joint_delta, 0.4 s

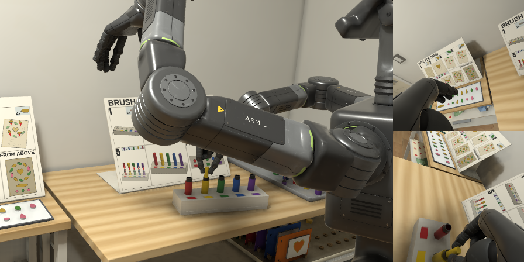R joints 100 36 -97 114 59 -61 58, 490 -44 116, 4 2 -100, 87 49 4, 1, tips 15 35 124, 17 57 126, 7 45 63, -10 43 56, -22 42 50. L joints 116 49 -61 91 -101 106 -142, 499 282 417, 0 0 -100, -100 0 0, 96, tips 15 12 123, 21 -106 124, 4 -106 125, -13 -107 122, -28 -104 102. Torso joints 237. Base. Camera -176 999 543, 55 -80 -25, -81 -58 8

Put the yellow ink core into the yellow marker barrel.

R489499496499486505504499t502515495i502484494m500500500r500499500l500500500 B500500500
